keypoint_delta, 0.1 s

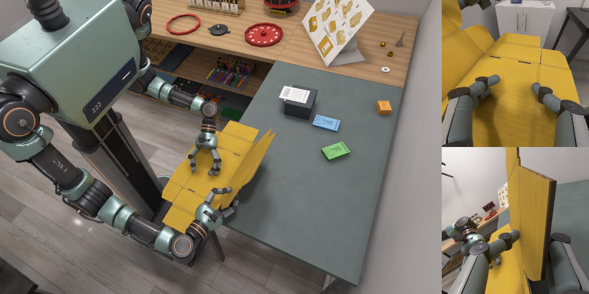R -66 829 420, 58 10 81, 69 47 -55, 0, tips 0 -1 142, 12 16 145, -12 17 147. L -177 921 563, -20 52 -83, -96 5 27, 60, tips 0 35 145, 12 -34 147, -12 -50 147. Base. Camera 1764, -9 81 58, 99 11 0

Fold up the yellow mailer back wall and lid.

R503501498497499502504505496t500497500i500503499m500504500 L500507500500499502491506505t500500500i500500500m500510501
